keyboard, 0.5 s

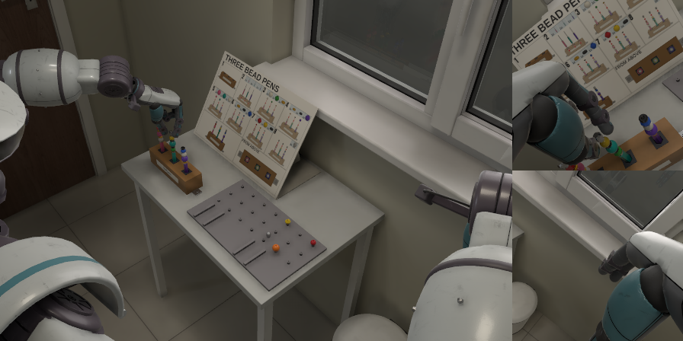R 346 648 507, -1 100 -1, 64 1 77, 119, tips 21 -14 152, 30 130 154, 6 130 155. L -251 932 1208, 3 100 3, -80 4 -59, 0, tips 8 -48 153, 37 -67 155, 9 -56 87. Base. Camera 1823, 0 67 74, 100 0 0

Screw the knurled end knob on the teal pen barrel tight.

L> thumb 15 1 0 index -12 0 -1
